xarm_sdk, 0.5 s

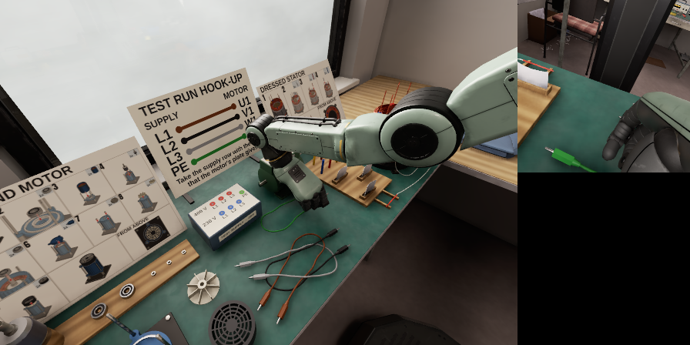R 559 18 829, 5 -30 -95, -99 9 -8, 8, tips 22 37 129, 24 76 131, 8 52 90, -14 48 79. Camera 272 431 1362, 60 -47 -65, -66 -75 -7
arm.set_servo_cartesian([559.3, 17.7, 829.1, -175.2, -16.8, -96.8])
arm.set_gripper_position(62)
arm.move_thumb(22.3, 36.7, 128.6)
arm.move_index(23.9, 75.9, 130.8)
arm.move_middle(7.9, 52.4, 89.9)
arm.move_ring(-13.9, 48.2, 79.5)

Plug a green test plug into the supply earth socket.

arm.set_servo_cartesian([552.3, -20.1, 813.5, -175.5, -17.6, -98.3])
arm.set_gripper_position(64)
arm.move_thumb(22.5, 36.7, 129.2)
arm.move_index(23.9, 76.0, 130.9)
arm.move_middle(7.8, 52.4, 90.0)
arm.move_ring(-13.9, 48.3, 79.4)
